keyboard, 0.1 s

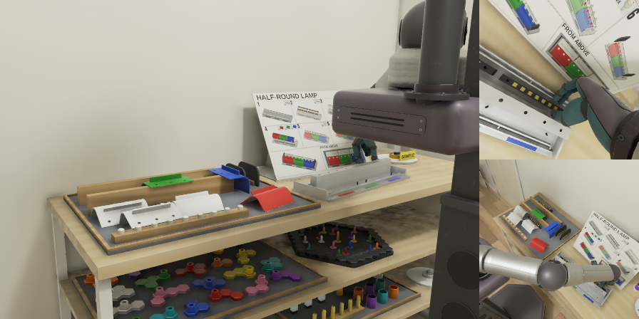R 438 331 1432, 27 91 -31, -57 41 71, 17, tips 15 31 125, 23 63 126, 6 63 125, -9 42 56, -22 41 51. Base. Camera 369, 0 22 98, 100 -1 0

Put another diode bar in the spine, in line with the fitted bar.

> r1 index 0 -1 -1 ring 0 -1 2 little 0 -1 1
